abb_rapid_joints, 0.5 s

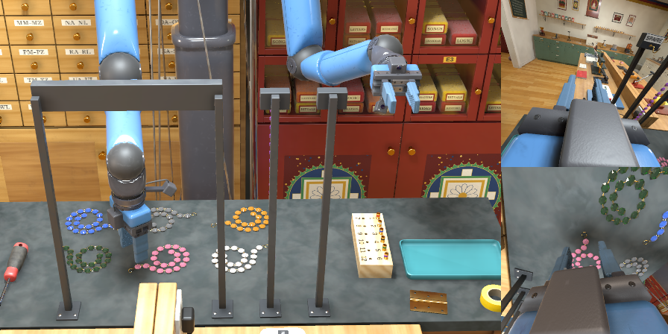R joints -4 29 62 0 -92 64, 609 -178 60, 0 0 -100, -86 -51 0, 52. L joints 27 6 118 46 -44 -37, 620 368 398, 100 -5 0, -5 -100 0, 34. Torso joints 804. Base. Camera 1995 -48 1213, -82 7 -57, 8 100 1
T_ROB_R: MoveAbsJ [-4.1,29.5,62.3,0.1,-91.6,63.5], vmax, fine, tool0;
T_ROB_R: g_MoveTo 52.0;
T_ROB_L: MoveAbsJ [27.3,5.7,118.4,46.2,-44.5,-36.7], vmax, fine, tool0;
T_ROB_L: g_MoveTo 34.5;
Set_torso [804.4];
Set_base [0.0,0.0,0.0];

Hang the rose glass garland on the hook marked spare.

T_ROB_R: MoveAbsJ [-4.1,29.6,62.1,0.1,-91.6,63.6], vmax, fine, tool0;
T_ROB_R: g_MoveTo 43.0;
Set_base [0.0,-0.1,0.0];
